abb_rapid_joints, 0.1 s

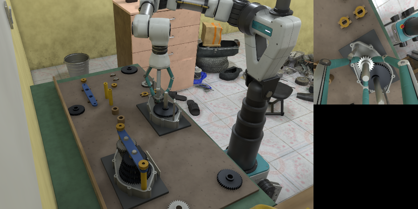R joints 105 32 -100 98 -82 85 119, 505 -50 938, 0 0 -100, -58 82 0, 40, tips 0 -25 198, 21 13 198, -25 14 199. Torso joints 314. Base. Camera 870 830 1563, -31 -76 -57, -93 37 1
MoveAbsJ [104.6,32.0,-100.3,97.5,-81.8,84.7,118.9], vmax, fine, tool0;
g_MoveTo 39.8;
Set_thumb [0.0,-25.1,198.1];
Set_index [21.4,13.3,198.5];
Set_middle [-24.9,14.3,199.0];
Set_torso [314.3];
Set_base [0.0,0.0,0.0];

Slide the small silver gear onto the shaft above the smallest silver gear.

MoveAbsJ [104.4,32.0,-100.4,97.5,-82.0,84.5,118.8], vmax, fine, tool0;
g_MoveTo 25.1;
Set_thumb [-1.0,-8.2,193.2];
Set_index [-5.2,2.0,189.5];
Set_middle [4.7,-2.4,187.6];
